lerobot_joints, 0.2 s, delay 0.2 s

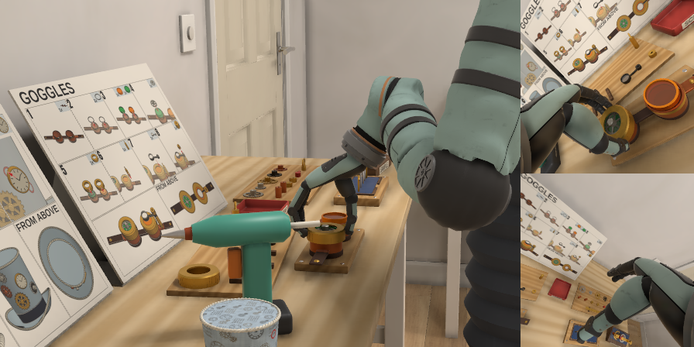R joints 123 43 -92 116 -124 89 -105, 405 1 406, 0 0 -100, 100 0 0, 81, tips 13 -10 103, 18 89 104, 3 90 105. L joints 6 26 -43 121 26 -121 118, 335 173 52, 0 -1 -100, -85 -52 0, 51, tips 13 -7 104, 20 -71 105, 5 -70 105. Torso joints 362. Camera -214 1082 374, 57 -79 -22, -81 -58 -3
{"right_j1.pos": 122.9, "right_j2.pos": 43.2, "right_j3.pos": -92.2, "right_j4.pos": 116.1, "right_j5.pos": -124.3, "right_j6.pos": 88.8, "right_j7.pos": -104.7, "right_grip.pos": 100, "right_thumb_x.pos": 12.6, "right_thumb_y.pos": -10.3, "right_thumb_z.pos": 103.3, "right_index_x.pos": 17.8, "right_index_y.pos": 89.0, "right_index_z.pos": 104.3, "right_middle_x.pos": 3.4, "right_middle_y.pos": 89.6, "right_middle_z.pos": 105.3, "left_j1.pos": 5.7, "left_j2.pos": 25.9, "left_j3.pos": -43.3, "left_j4.pos": 120.8, "left_j5.pos": 26.4, "left_j6.pos": -120.6, "left_j7.pos": 118.4, "left_grip.pos": 63, "left_thumb_x.pos": 12.6, "left_thumb_y.pos": -7.1, "left_thumb_z.pos": 104.3, "left_index_x.pos": 20.4, "left_index_y.pos": -70.6, "left_index_z.pos": 105.4, "left_middle_x.pos": 5.3, "left_middle_y.pos": -70.5, "left_middle_z.pos": 105.4, "t1.pos": 362.5}

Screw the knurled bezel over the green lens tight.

{"right_j1.pos": 122.8, "right_j2.pos": 43.2, "right_j3.pos": -92.3, "right_j4.pos": 116.1, "right_j5.pos": -124.3, "right_j6.pos": 88.8, "right_j7.pos": -104.7, "right_grip.pos": 100, "right_thumb_x.pos": 12.6, "right_thumb_y.pos": -10.3, "right_thumb_z.pos": 103.3, "right_index_x.pos": 17.8, "right_index_y.pos": 89.0, "right_index_z.pos": 104.3, "right_middle_x.pos": 3.4, "right_middle_y.pos": 89.6, "right_middle_z.pos": 105.3, "left_j1.pos": 17.3, "left_j2.pos": 51.2, "left_j3.pos": -57.4, "left_j4.pos": 124.9, "left_j5.pos": 28.6, "left_j6.pos": -79.8, "left_j7.pos": 87.6, "left_grip.pos": 42, "left_thumb_x.pos": 13.8, "left_thumb_y.pos": -22.2, "left_thumb_z.pos": 103.3, "left_index_x.pos": 19.6, "left_index_y.pos": -63.5, "left_index_z.pos": 104.4, "left_middle_x.pos": 5.1, "left_middle_y.pos": -63.3, "left_middle_z.pos": 104.0, "t1.pos": 362.6}
